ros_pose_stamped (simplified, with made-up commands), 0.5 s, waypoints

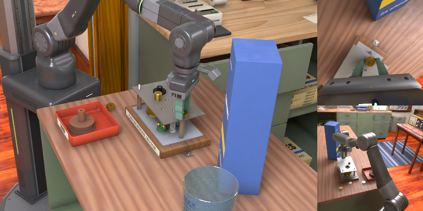R 709 -87 121, 0 0 -100, 25 -97 0, 37. Base. Camera 1363 -1047 850, -52 68 -52, 78 63 3
pose: {position: {x: 0.7091, y: -0.0868, z: 0.1214}, orientation: {x: -0.992, y: -0.125, z: 0.001, w: 0.001}}
gripper: {position: 0.0368}
base: {forward: 0.0000, left: 0.0000, turn_left: 0.000}

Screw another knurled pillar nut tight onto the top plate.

pose: {position: {x: 0.6928, y: -0.0719, z: 0.1428}, orientation: {x: -0.979, y: -0.203, z: 0.001, w: 0.001}}
